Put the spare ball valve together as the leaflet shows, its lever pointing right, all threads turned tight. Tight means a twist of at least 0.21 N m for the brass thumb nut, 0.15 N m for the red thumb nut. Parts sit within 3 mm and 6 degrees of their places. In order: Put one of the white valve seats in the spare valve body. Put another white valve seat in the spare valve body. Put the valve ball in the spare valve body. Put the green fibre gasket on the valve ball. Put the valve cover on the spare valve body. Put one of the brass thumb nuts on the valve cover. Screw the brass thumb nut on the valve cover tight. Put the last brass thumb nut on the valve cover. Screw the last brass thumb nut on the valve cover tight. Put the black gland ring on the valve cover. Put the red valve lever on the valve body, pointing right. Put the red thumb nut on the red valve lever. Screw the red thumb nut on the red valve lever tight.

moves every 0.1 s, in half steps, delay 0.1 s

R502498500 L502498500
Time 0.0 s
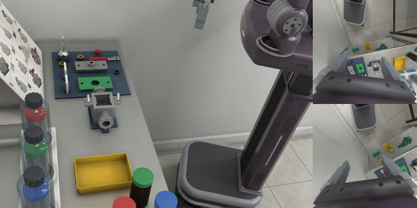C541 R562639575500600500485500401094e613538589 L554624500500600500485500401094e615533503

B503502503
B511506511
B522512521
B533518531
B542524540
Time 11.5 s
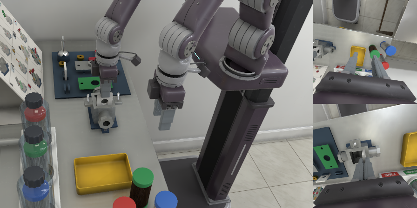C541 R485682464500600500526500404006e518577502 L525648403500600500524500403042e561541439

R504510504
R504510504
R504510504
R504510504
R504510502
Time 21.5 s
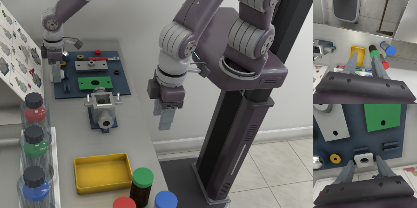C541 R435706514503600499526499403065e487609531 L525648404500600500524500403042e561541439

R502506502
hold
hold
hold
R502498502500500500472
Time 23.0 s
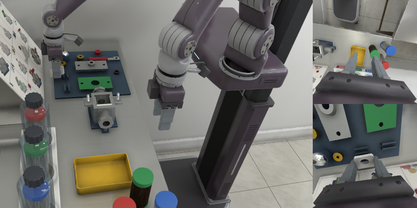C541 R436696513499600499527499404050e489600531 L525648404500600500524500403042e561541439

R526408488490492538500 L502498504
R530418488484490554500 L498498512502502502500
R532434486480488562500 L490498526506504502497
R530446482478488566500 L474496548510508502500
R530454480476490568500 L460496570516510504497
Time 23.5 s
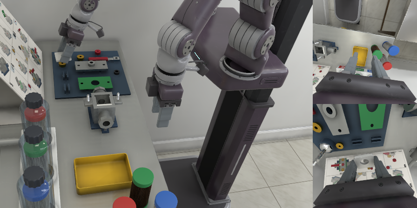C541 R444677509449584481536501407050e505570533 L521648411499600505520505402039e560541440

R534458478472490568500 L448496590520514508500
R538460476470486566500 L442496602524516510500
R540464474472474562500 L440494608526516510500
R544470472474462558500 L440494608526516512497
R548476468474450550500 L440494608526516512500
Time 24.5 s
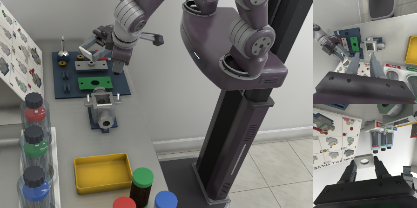C541 R468665493456513411589513457050e501589545 L491647464489588545489544411033e544547451

R564496466502438514500 L456522588518508510500
R558496466502450512500 L470534570512506508500
R544498472502468508500 L484532546
R526498480502486504500 L492522526504500504500
R514498488 L500510510
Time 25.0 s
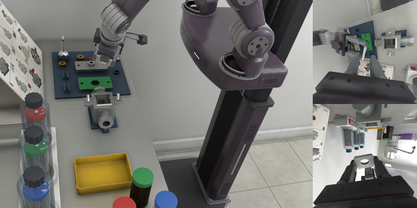C541 R482664485490512401598521493050e500590545 L483655480487583554483552416033e535553455

L502502502
hold
R500500502500498500500
hold
hold
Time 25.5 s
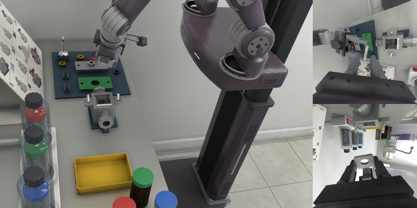C541 R482664485491512401598521494050e500590544 L483655480486583554483552416033e535553455

hold
hold
R502498498
hold
hold
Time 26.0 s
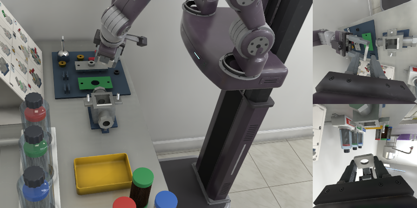C541 R482664484491512401598521494050e500590544 L483655480486583554483552416033e535553455

hold
L504504500498500500496
L504510502496500500491
L504516508494500500500
L504522510494498500500
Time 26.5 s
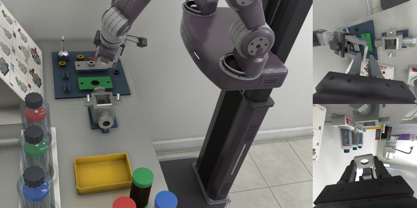C541 R482664484491512401598521494050e500590544 L483658481486585551483549415024e534554456

L502518510
L502512508
hold
hold
hold
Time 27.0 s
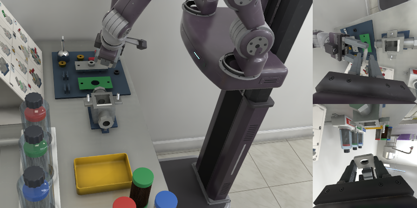C541 R482664484491512401598521494050e500590544 L483660483486585551483548414024e533555457

L502498500500500500476
hold
hold
hold
hold
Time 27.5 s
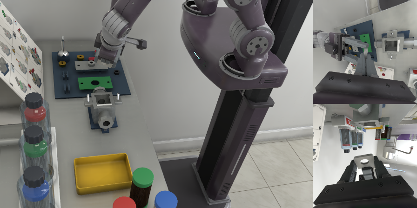C541 R482664484491512401598521494050e500590544 L483660483486585551483548414006e533555457

hold
R502498500500500500516
hold
hold
hold
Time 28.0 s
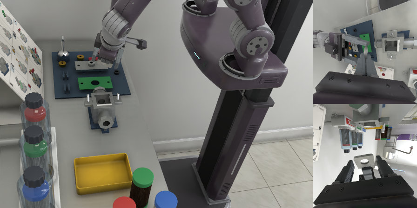C541 R482664484491512401598521494066e500590544 L483660483486585551483548414006e533555457

R504498506 L502498500
R504496516
R502494534500508500500
R498492552500518496500
R488490560498536492500 L502502498496498498500
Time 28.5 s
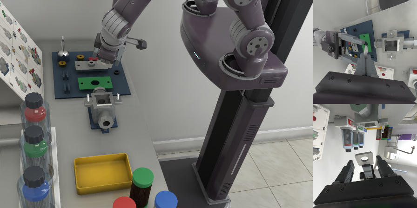C541 R481663493482512402597519484066e500588549 L483661482486585550484548414006e533555457

R478490556496556490500 L502512494488492494500
R470492550496570486500 L502528486474482484500
R468494546498574484500 L502544476458470474500
R468498546504574480500 L498554468448462472500
R466500548508572476500 L496556466444460476500
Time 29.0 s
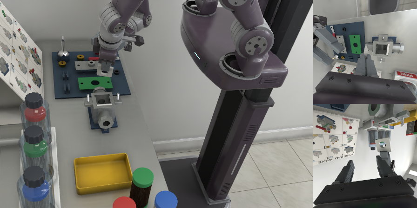C541 R473661506430520432570506429066e506583546 L482671477496598518512518402006e529558464

R466502550514566468500 L496548474454468486500
R464502550516560460500 L498534486472482496500
R464502550520552452500 L502518494488492500500
R464504552524538440500
R464504550524526432500
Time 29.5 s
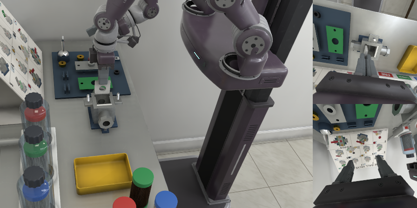C541 R463663520426562473534500406066e517562538 L482678474499600500525500403006e524564470

R464504550524520428500
R466502548522514428500
R466500544522510426500
R468498542522506430500
R472496538516502436500
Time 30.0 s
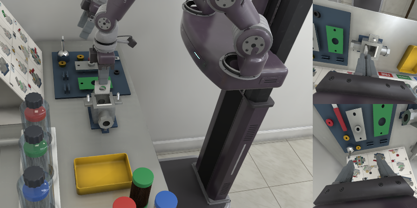C541 R455664531473596493524500403066e513555544 L482678474499600500525500403006e524564470

R478498530514500450500
R486502518508498468500
R494502510504500484500
R500500502502500494500
hold
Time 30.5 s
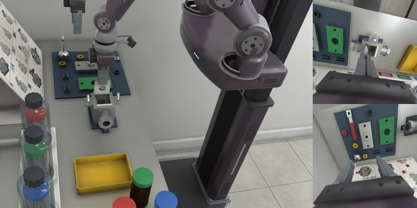C541 R451664536500600500525500403066e503562545 L482678474499600500525500403006e524563470

hold
hold
R502498500
L502500500
L502502500500500498500
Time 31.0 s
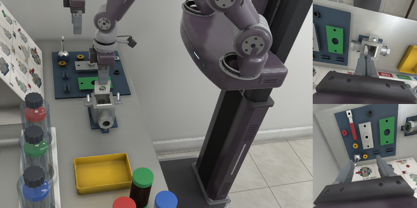C541 R450664536500600500525500403066e503562545 L482678474499600500525500403006e524564470

L502506500500498498500
L500508500
L502508500
L502506500
L502506500
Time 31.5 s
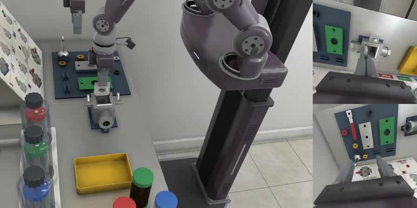C541 R450664536500600500525500403066e503562545 L482680475500600500526500403006e523565470

L502504500
L502504500
L502506500
L502508500
L502510498
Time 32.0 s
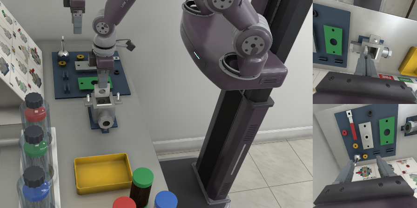C541 R451664536500600500525500403066e503562545 L482682475500600500526500403006e522567470

L502510498
L502510498
L502508500
L502508500
L502510500
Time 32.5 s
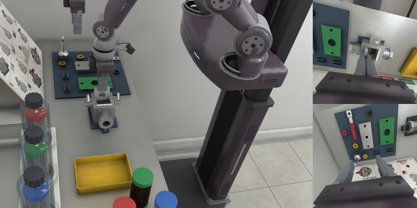C541 R451664536500600500525500403066e503562545 L482685475500600500526500403006e520569470

L502510498
L502508498
L502508500
L502510500
L502510500
